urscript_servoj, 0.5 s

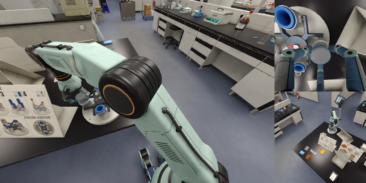R joints -44 32 59 -9 80 -16, 443 397 139, 0 0 -100, 49 87 0, 51, tips 0 -33 146, 29 17 146, -30 18 146. Torso joints 128. Base. Head -17 50. Camera 61 187 553, 61 -19 -77, -30 -95 0
servoj([-0.7595, 0.5563, 1.0318, -0.1484, 1.4005, -0.2830])
rq_move(163)
set_thumb([0.000, -0.033, 0.146])
set_index([0.029, 0.017, 0.146])
set_middle([-0.030, 0.018, 0.146])
set_torso([0.128])
set_base([0.000, 0.000, 0.0000])
set_head([-0.3017, 0.8799])

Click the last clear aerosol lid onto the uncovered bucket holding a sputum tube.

servoj([-0.7685, 0.5363, 0.9864, -0.1519, 1.4540, -0.2830])
rq_move(74)
set_thumb([0.000, -0.058, 0.146])
set_index([0.050, 0.029, 0.147])
set_middle([-0.050, 0.029, 0.146])
